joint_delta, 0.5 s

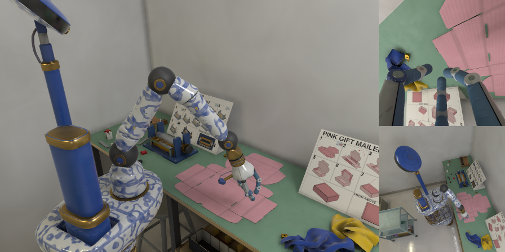R joints 64 25 1 118 -3 15 -79, 280 -445 118, 16 -34 -92, 95 32 5, 18, tips 0 -28 146, 10 6 147, -10 5 146. Torso joints 518. Base. Camera -715 -817 915, 76 49 -43, 52 -85 -6

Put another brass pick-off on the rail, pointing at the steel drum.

R753640649452599272594499t500501500m501500500 B500500500
